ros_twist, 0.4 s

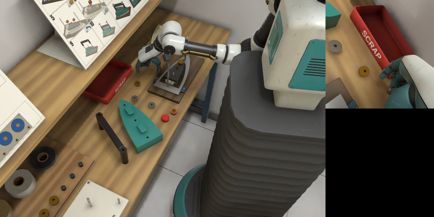R 444 -298 63, -6 -7 -100, 99 10 -7, 45, tips 15 7 125, 15 90 126, 6 43 75, -10 40 66, -21 39 59. Base. Camera 277 642 1035, 7 -61 -79, -99 -12 1

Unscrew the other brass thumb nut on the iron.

twist: {linear: {x: -0.188, y: -0.118, z: 0.091}, angular: {x: -0.37, y: 0.16, z: -1.32}}
gripper: {position: 0.021}
thumb: {thumb_x: 0.000, thumb_y: 0.028, thumb_z: 0.000}
index: {index_x: 0.000, index_y: -0.032, index_z: 0.000}
middle: {middle_x: 0.000, middle_y: 0.000, middle_z: 0.000}
ring: {ring_x: 0.000, ring_y: 0.000, ring_z: 0.000}
little: {little_x: 0.000, little_y: 0.000, little_z: 0.000}
cmd_vel: {linear: {x: 0.000, y: 0.000}, angular: {z: 0.000}}
